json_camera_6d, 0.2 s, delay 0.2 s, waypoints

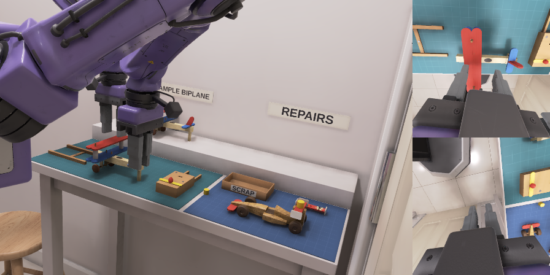R -142 51 777, -10 95 29, 46 -21 86, 17. L -246 -20 977, -6 96 26, 83 19 -53, 47. Base. Camera 409, 10 -95 -29
{"right": {"position": [-0.142, 0.051, 0.777], "rotation": [-0.882, -0.220, 0.417, 0.461, -0.215, 0.861], "gripper": 0.017}, "left": {"position": [-0.246, -0.020, 0.977], "rotation": [0.562, -0.185, 0.806, 0.825, 0.195, -0.530], "gripper": 0.047}, "base": [0.000, 0.000, 0.000]}

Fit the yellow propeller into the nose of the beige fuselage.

{"right": {"position": [-0.142, 0.051, 0.777], "rotation": [-0.886, -0.217, 0.410, 0.454, -0.222, 0.863], "gripper": 0.017}, "left": {"position": [-0.206, -0.016, 0.955], "rotation": [0.805, -0.153, 0.574, 0.593, 0.154, -0.791], "gripper": 0.047}, "base": [0.000, 0.000, 0.000]}
